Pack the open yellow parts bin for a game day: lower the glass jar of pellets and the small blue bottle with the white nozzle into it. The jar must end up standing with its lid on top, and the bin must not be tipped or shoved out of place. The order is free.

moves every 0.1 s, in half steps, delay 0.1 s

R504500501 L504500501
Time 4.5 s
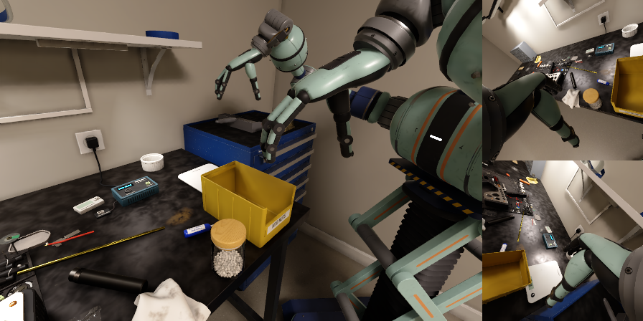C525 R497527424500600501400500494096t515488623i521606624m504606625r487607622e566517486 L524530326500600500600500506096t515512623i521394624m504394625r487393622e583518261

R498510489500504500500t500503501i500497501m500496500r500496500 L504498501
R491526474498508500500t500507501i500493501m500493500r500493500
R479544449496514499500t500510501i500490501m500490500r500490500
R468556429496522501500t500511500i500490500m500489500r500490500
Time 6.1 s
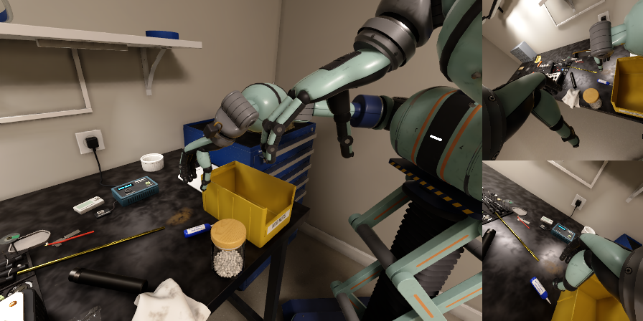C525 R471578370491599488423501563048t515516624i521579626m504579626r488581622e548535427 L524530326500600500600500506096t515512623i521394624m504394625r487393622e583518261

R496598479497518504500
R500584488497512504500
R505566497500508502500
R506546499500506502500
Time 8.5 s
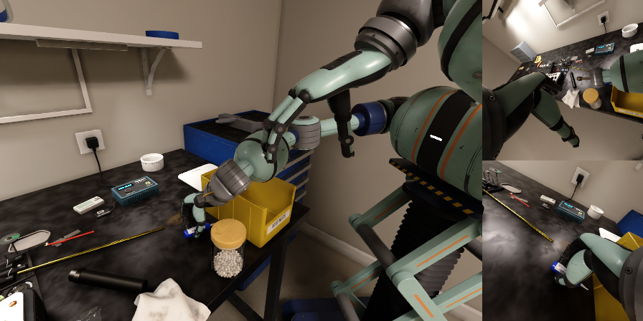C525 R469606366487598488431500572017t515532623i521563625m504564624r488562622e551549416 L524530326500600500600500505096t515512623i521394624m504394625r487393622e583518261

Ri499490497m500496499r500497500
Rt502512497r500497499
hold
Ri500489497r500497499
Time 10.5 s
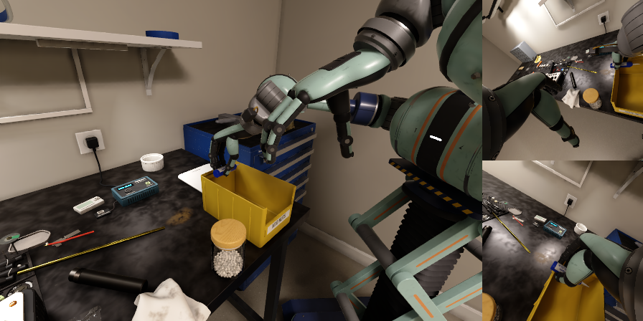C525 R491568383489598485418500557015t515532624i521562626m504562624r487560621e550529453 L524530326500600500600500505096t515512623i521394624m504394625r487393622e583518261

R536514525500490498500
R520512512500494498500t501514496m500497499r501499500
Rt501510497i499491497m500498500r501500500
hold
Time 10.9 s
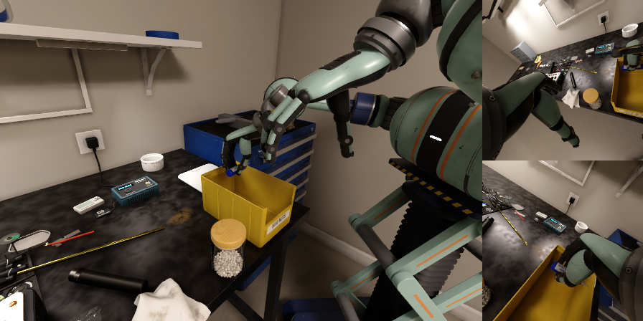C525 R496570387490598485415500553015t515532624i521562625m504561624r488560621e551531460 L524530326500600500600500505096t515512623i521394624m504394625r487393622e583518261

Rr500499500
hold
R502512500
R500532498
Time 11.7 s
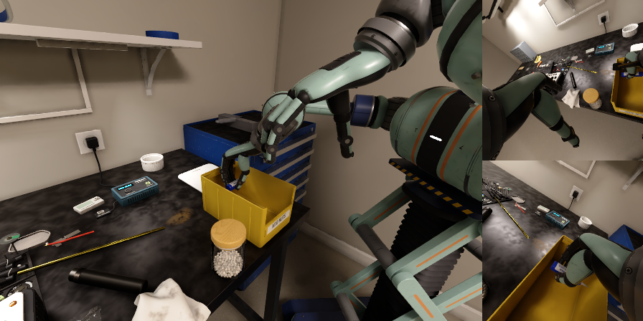C525 R495586386491598485415500553015t515531624i521562625m504561625r488560622e551539459 L524530326500600500600500505096t515512623i521394624m504394625r487393622e583518261

R504572501
R504562501
R504550501
R502540498
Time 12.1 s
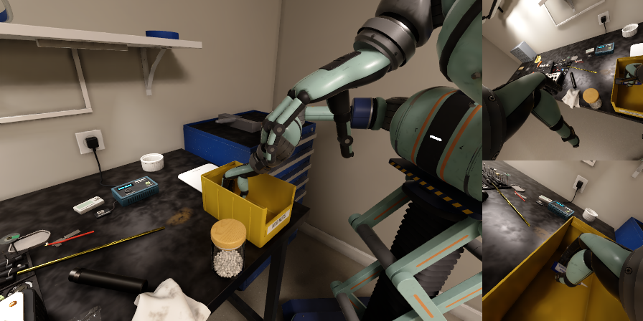C525 R496600386491598485415500553015t515531624i521562625m504561625r488560622e551546459 L524530326500600500600500505096t515512623i521394624m504394625r487393622e583518261

R502530498
R504520501
R504510501
hold
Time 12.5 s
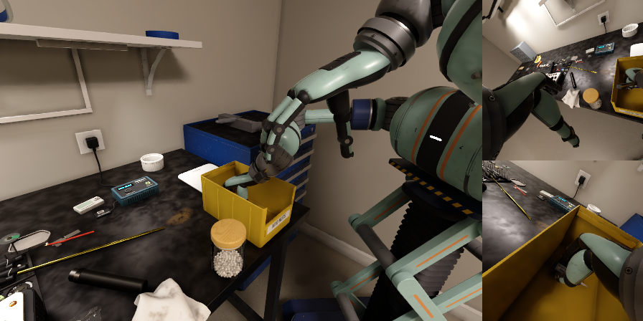C525 R496605386491598485415500553015t515531624i521562625m504561625r488560622e551548459 L524530326500600500600500505096t515512623i521394624m504394625r487393622e583518261

hold
hold
Rt501507498i500495498m500499499
Rt500502500i500499500m500499500 L502500502
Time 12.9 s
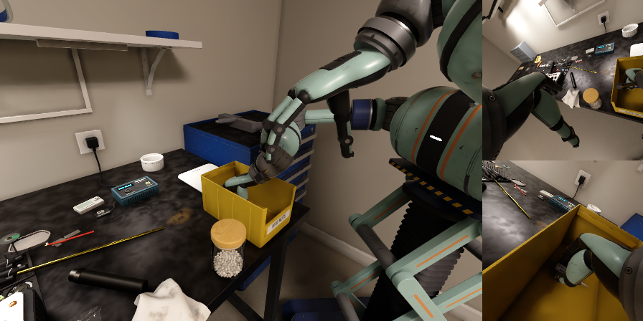C525 R496605386491598485415500553015t515531624i521562625m504561625r488560622e551548459 L524530326500600500600500505096t515512623i521394624m504394625r487393622e583518261

R502502500t500499500i500501500m500501500r500501500 L491514506500504500500
L477530514500508500500
Ri500501500m500502501r500502500 L459548523500514500500
R502496500t500499500i500501500m500502501r500503500 L446562531500518500500
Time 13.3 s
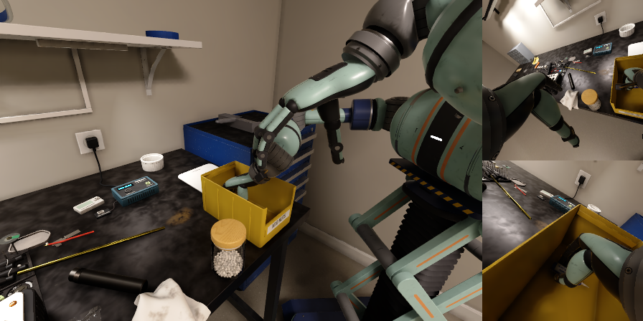C525 R496605386491598485415500553018t515529624i521563625m504561624r488560621e551548459 L521535328500600499600500502096t515512623i521394624m504394625r487393622e582520262

R502476500t500497500i500504500m500505501r500506500 L439568535502522500500
R502450500t500492500i500507500m500511500r500511500 L439568535502524502500
R504420499t500490500i500510500m500512500r500512500 L443568534502524502500
R504402499i500508500r500510500 L447572533500524502500
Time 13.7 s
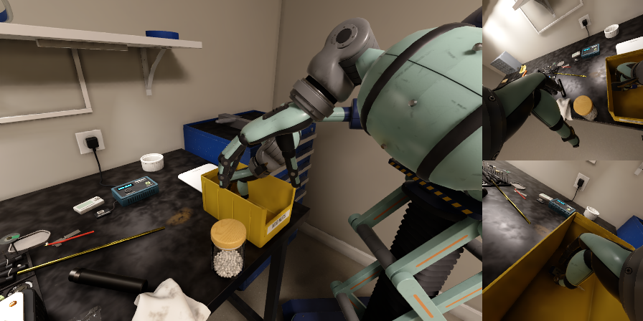C525 R495596386491598485415500553033t515523624i521570625m504571625r488571621e551544459 L505551336501600500599499483096t515512623i521394624m504394625r487393622e575530267

R504394501502498500500e496460489 L452574528500522502500
R503398505502496498500 L457576525502522502500
R502406523505486497500 L468570517502518500500
R500414545507478495500 L484560511502512500500
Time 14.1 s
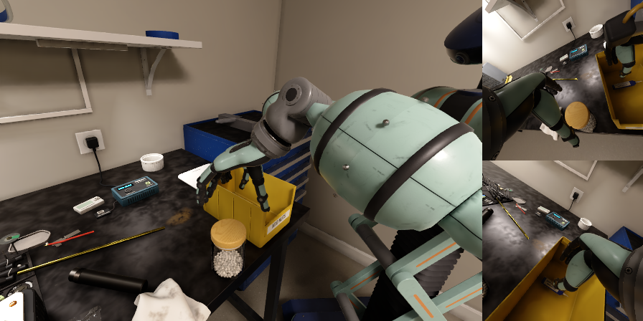C525 R496578387491599485414500551042t515519624i521575625m504575625r488576621e551536460 L497565341500600500595500469096t515512623i521394624m504394625r487393622e572536270

R502424567507472495500 L495540507502508502500
R503432582507470497500 L501526504500504502500
R502442590509470498500 L504512501
R499450591509470498500 L504504501
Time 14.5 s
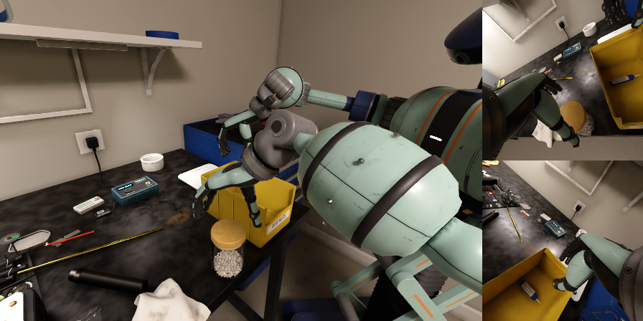C525 R495561404497600491404500530042t515519624i521575625m504575625r488576621e558526476 L495574342500600500593500464096t515512623i521394624m504394625r487393622e571541271

R499454595509470498500
R500454598509472498500
R503456596509474498500
R502458590506476499500
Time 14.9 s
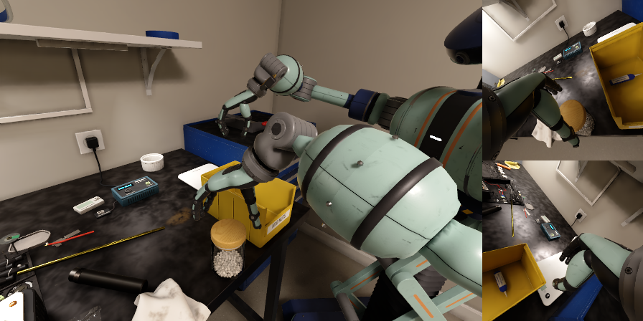C525 R495552425500600497400500509042t515519624i521575625m504575625r488576621e568524491 L495574342500600500594500465096t515512623i521394624m504394625r487393622e571541271

R502464580506478499500
R500468565506484501500
R502474545504490501500
R503482529502494500500
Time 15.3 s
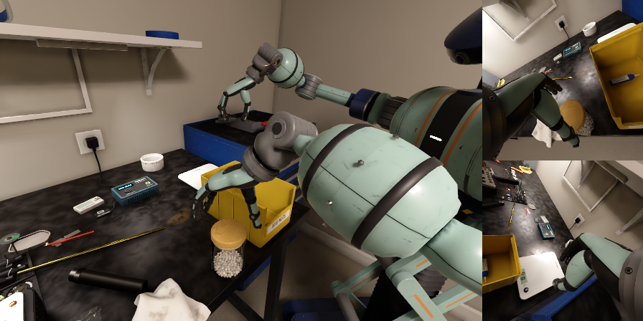C525 R494546438500600500400500497042t515519624i521575625m504575625r488576621e574524497 L495574342500600500594500465096t515512623i521394624m504394625r487393622e571541271

R504490513
R503496505500498500500
hold
hold
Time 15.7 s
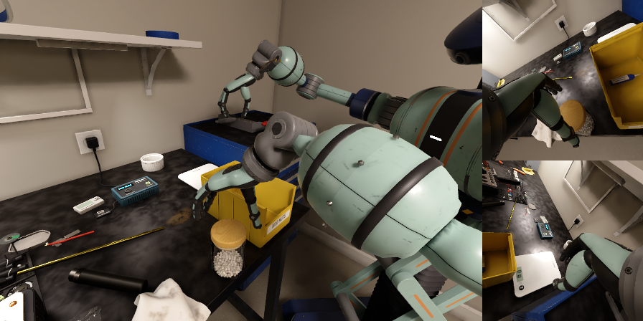C525 R494544441500600501400500495042t515519624i521575625m504575625r488576621e575524499 L495574342500600500594500465096t515512623i521394624m504394625r487393622e571541271

hold
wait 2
R504500499 L506496501
hold
R504498499
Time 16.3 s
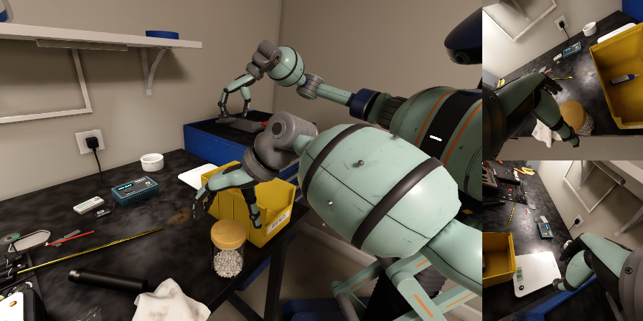C525 R494544441500600501400500495042t515519624i521575625m504575625r488576621e575524499 L495574342500600500594500465096t515512623i521394624m504394625r487393622e571541271

hold
hold
L502518500
L502536500500502500500
L504538501
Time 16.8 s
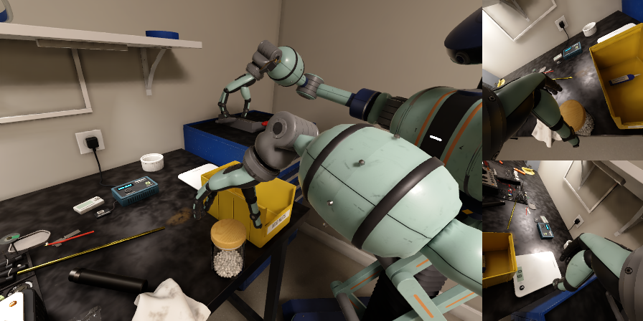C525 R494544441500600501400500495042t515519624i521575625m504575625r488576621e575524499 L495576342500600500593500464096t515512623i521394624m504394625r487393622e571543270

L504528501
L504514501
hold
hold
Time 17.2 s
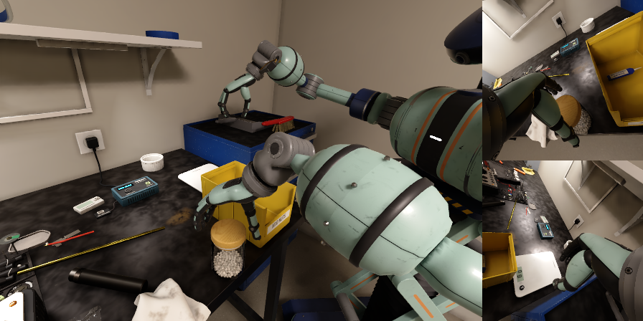C525 R494544441500600501400500495042t515519624i521575625m504575625r488576621e575524499 L495581342500600500593500464096t515512623i521394624m504394625r487393622e572545270

L504518501t500499501i500501501m500502500r500502500
L502534500t500495501i500505501m500505500r500505500
L502536500t500492501i500508501m500508500r500508500
L504524501t500490501i500509501m500510500r500510500
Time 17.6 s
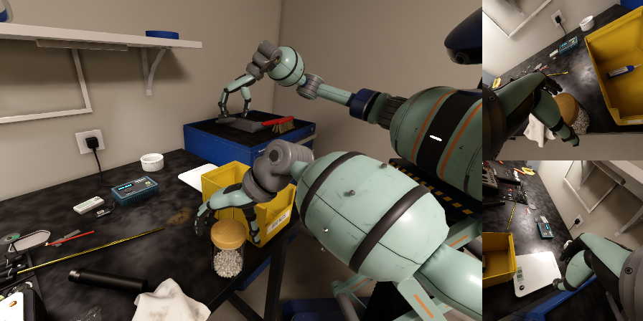C525 R494544441500600501400500495042t515519624i521575625m504575625r488576621e575524499 L495586342500600500593500464096t515509624i521398625m504397625r488397622e572548270

L504512501t500490500i500510500m500511500r500511500
Lt500489500i500510500m500511500r500511500
Lt500489500i500511500m500511500r500511500
L504498501t500489500i500505500m500511500r500511500
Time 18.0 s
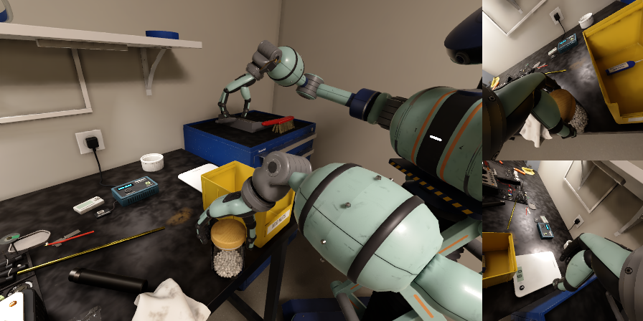C525 R494544441500600501400500495042t515519624i521575625m504575625r488576621e575524499 L495589342500600500593500464073t515497624i521409625m504409625r488409622e572548270

Lt500495500i500501500m500501500r500503500
Lt500486500i500505500m500501500
Lt500478499i500509500m500504499
Lt501477498i500511500m500506499
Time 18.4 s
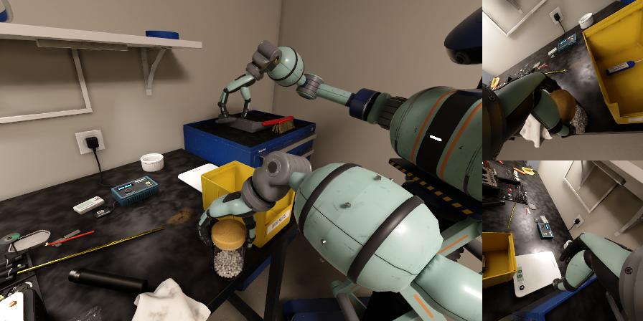C525 R494544441500600501400500495042t515519624i521575625m504575625r488576621e575524499 L495589342500600500593500464069t515495624i521411625m504411626r488416622e572548270

Li499512500m500508499r500501500
hold
L502494500
L502474500i499513500
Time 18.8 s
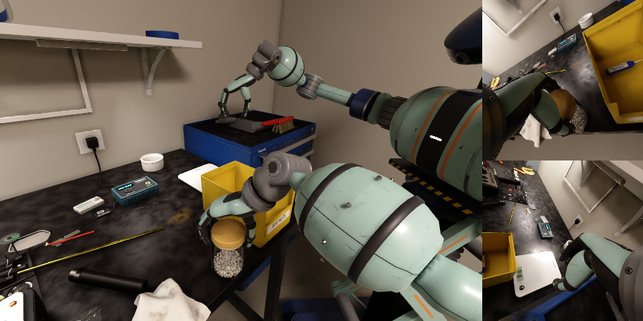C525 R494544441500600501400500495042t515519624i521575625m504575625r488576621e575524499 L495589342500600500593500464067t516493624i521411625m503410625r487416622e572548270

L502448500m501508499r500503500
L504416501
L506396501
L506390501
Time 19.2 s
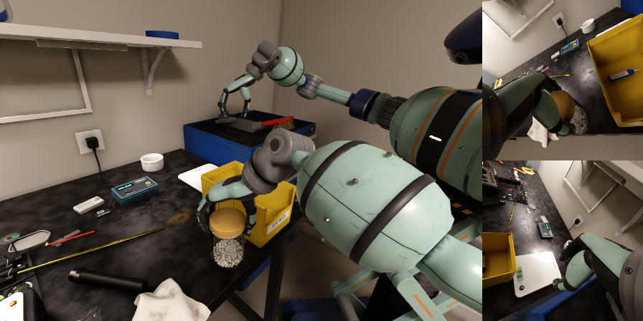C525 R494544441500600501400500495042t515519624i521575625m504575625r488576621e575524499 L495574342500600500593500464066t516493624i521413626m504411625r487416622e571542270

L506394503t499479498i500510499
L513410519500506500500
L523426539500514500500
L537444566500520500500
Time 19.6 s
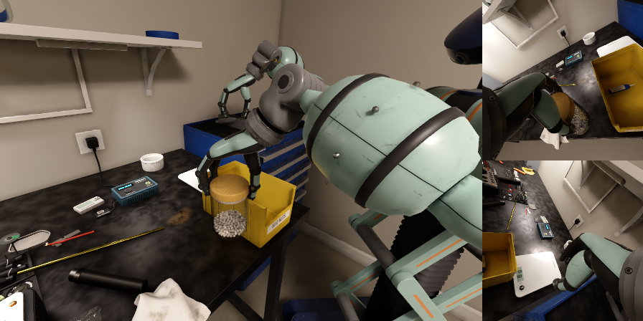C525 R494544441500600501400500495042t515519624i521575625m504575625r488576621e575524499 L496557345500600500592500461065t516493624i521414625m504411625r487415622e570534273

L547454586500522500500
L553470599500524500500
L553482599500524500500
L550492593500522502500
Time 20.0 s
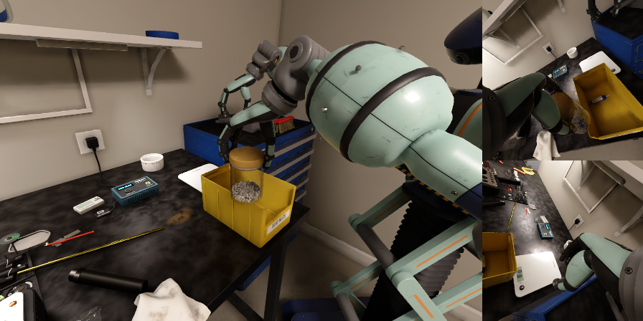C525 R494544441500600501400500495042t515519624i521575625m504575625r488576621e575524499 L505549363500600500584500446065t516493624i521414625m504411625r487415622e565529280

L546500582500522502500
L534506559500518500500t498479498i499509500r502504500
L522508535500512498500
L512504514502506500500
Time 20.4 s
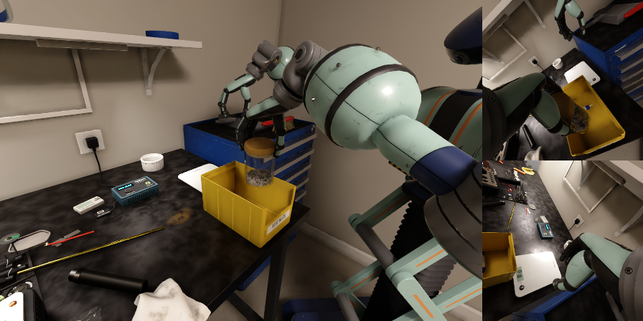C525 R494544441500600501400500495042t515519624i521575625m504575625r488576621e575524499 L513550379500600500575500434065t515493624i521414625m504411625r487414622e561529290

L506500503
hold
hold
L504516503498502500500
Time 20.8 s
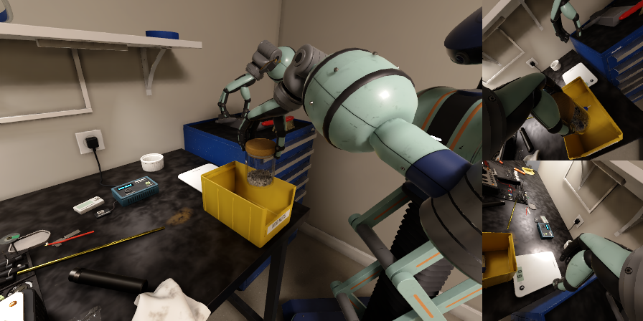C525 R494544441500600501400500495042t515519624i521575625m504575625r488576621e575524499 L514551379499600500575501434065t515493624i521414625m504410625r487414622e561529290

L503540505
L503568505
L501584504
L502588502
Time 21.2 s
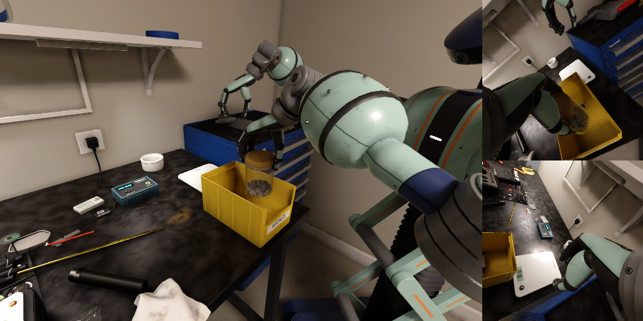C525 R494544441500600501400500495042t515519624i521575625m504575625r488576621e575524499 L513564380500600500574500433065t515493624i521414625m504410625r487414622e561536289

L504582501
L504570499
L504560501
L504548501
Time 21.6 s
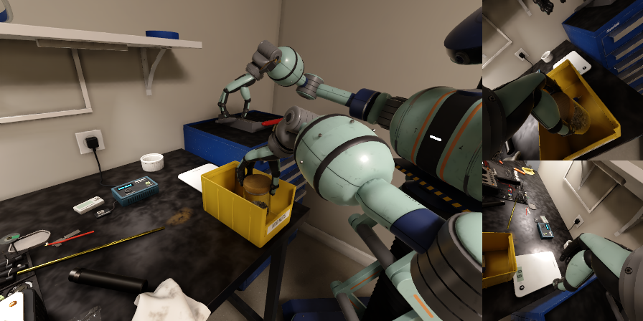C525 R494544441500600501400500495042t515519624i521575625m504575625r488576621e575524499 L513579380500600500574500433065t515493624i521414625m504410625r487414622e561543288

L504540501
L504526501
L504514499
L503514496
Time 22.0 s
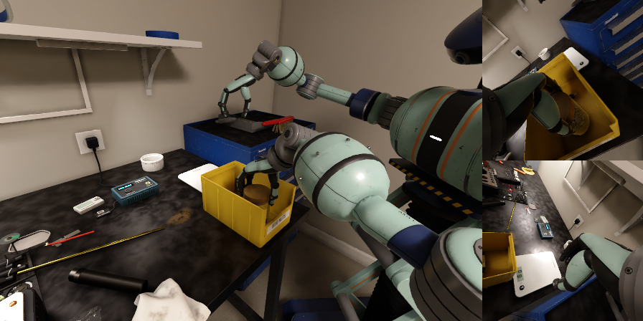C525 R495544441500600501400500495042t515519624i521575625m504575625r488576621e575524499 L514586380499600500574501433065t515493624i521414625m504411625r488414622e562548287

hold
hold
L500498498500500500500
hold
hold
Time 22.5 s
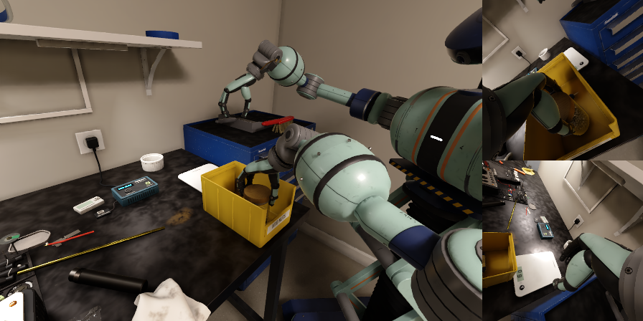C525 R495544441500600501400500495042t515519624i521575625m504575625r488576621e575524499 L514586380499600500574501433065t515493624i521414625m504411625r488414622e562548287

hold
hold
L504496501
hold
hold
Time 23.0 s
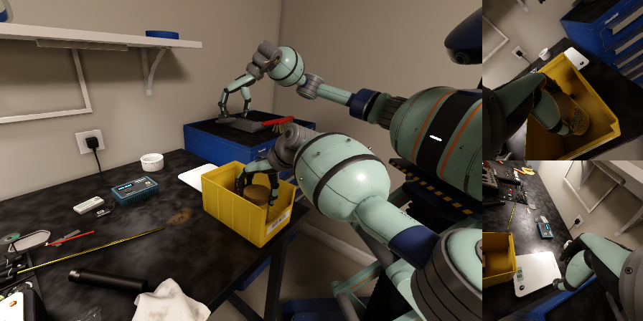C525 R494544441500600501400500495042t515519624i521575625m504575625r488576621e575524499 L513586380499600500574501433065t515493624i521414625m504411625r488414622e562548287

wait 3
Lt500479498m500508500r501504499
hold
L504498499t500481499i499508500m500507500
Lt500492500i499503500m500503500r500502500
Lt500501500i500501500m500500499r500500501
Li500499500m500499500r500499501
hold
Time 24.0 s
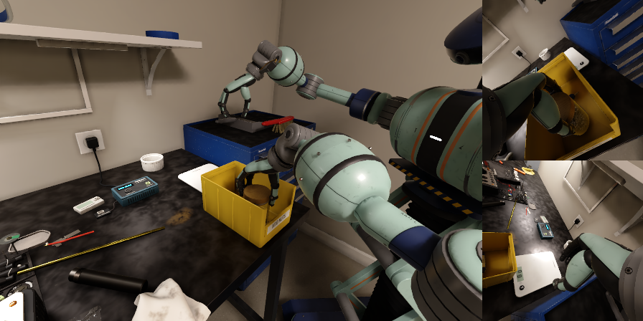C525 R494544441500600501400500495042t515519624i521575625m504575625r488576621e575524499 L513586380499600500574501433069t515495624i521413625m504409625r487413622e562548287

Lt500501500i500499500m500499500r500499500
Lt500502500i500498500m500498500r500498500
Lt500507500i500494500m500494500r500493499
Lt500509500i500491500m500492500r500490499
Lt500510500i500490500m500490500r500489500
Lt500509499i500490499m500491500r500491500
